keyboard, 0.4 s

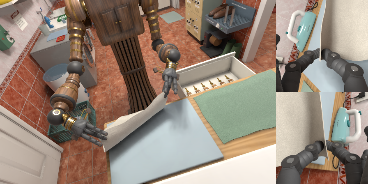R -305 603 325, 82 51 -28, 34 -81 -48, 0, tips 0 -5 145, 23 78 145, 0 8 148, -23 84 143. L 5 606 529, -34 38 -86, -33 81 49, 0, tips 0 8 146, 23 -77 145, 0 -5 147, -23 -87 141. Camera 934, -17 71 68, 97 23 0

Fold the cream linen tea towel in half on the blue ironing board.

R> d29 f25 s41 k3 e4 j1 L> d29 f24 s42 k1 l1
